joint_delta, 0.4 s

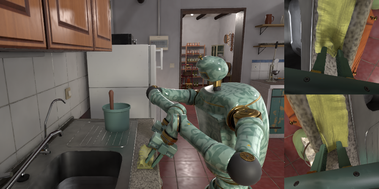R joints 115 -1 -97 107 111 -122 73, 475 43 19, 54 -14 -83, 80 -21 56, 22. L joints 89 57 -70 132 91 -100 -2, 515 197 20, 53 -14 -83, -81 22 -55, 22. Torso joints 209. Camera 665 983 475, -15 -97 -20, -99 15 -2

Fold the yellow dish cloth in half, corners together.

R502501502497501500495500 L504498501495505498498501
